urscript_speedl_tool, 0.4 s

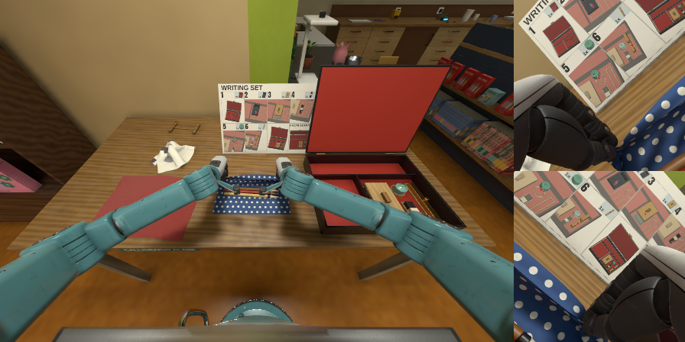R 86 502 413, 0 96 28, 1 -28 96, 0, tips 11 40 125, 18 45 124, 4 49 126. L -123 499 419, 0 96 30, -1 30 -96, 0, tips 13 -42 125, 21 -50 126, 4 -47 125. Base. Head 0 49. Camera 1363, 0 75 66, 100 0 0

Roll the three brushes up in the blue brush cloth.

speedl(in_tool([0.000, -0.029, -0.004, -0.21, -0.01, 0.01]), a=5) # right
rq_move(255) # right
set_thumb([0.000, 0.000, 0.000]) # right
set_index([0.000, 0.000, 0.000]) # right
set_middle([0.000, 0.000, 0.000]) # right
speedl(in_tool([-0.002, 0.024, -0.002, 0.20, 0.00, 0.00]), a=5) # left
rq_move(255) # left
set_thumb([0.000, 0.000, 0.000]) # left
set_index([0.000, 0.000, 0.000]) # left
set_middle([0.000, 0.000, 0.000]) # left
set_base([0.000, 0.000, 0.000])
set_head([0.00, 0.00])
